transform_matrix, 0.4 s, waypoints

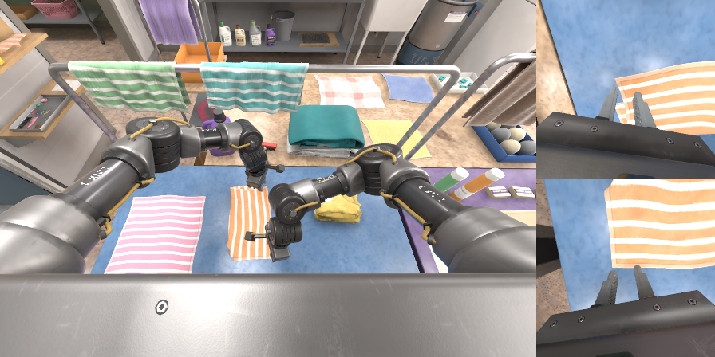R 285 -12 907, 1 15 -99, 97 23 5, 30. L 532 25 912, 5 -11 -99, -94 32 -8, 27. Base. Head 0 58. Camera 119 0 1625, 53 0 -85, 0 -100 0
right matrix: -0.232 0.973 0.012 0.285 0.962 0.227 0.151 -0.012 0.144 0.047 -0.988 0.907; gripper: 0.030
left matrix: -0.329 -0.943 0.048 0.532 -0.940 0.322 -0.109 0.025 0.088 -0.081 -0.993 0.912; gripper: 0.027
base: 0.000 0.000 0.000
head: -0.001 1.013

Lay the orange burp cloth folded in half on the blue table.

right matrix: 0.007 1.000 -0.006 0.289 0.995 -0.006 0.103 -0.002 0.103 -0.006 -0.995 0.875
left matrix: -0.011 -1.000 -0.005 0.526 -0.994 0.012 -0.109 0.013 0.109 0.003 -0.994 0.876
head: 0.000 1.013
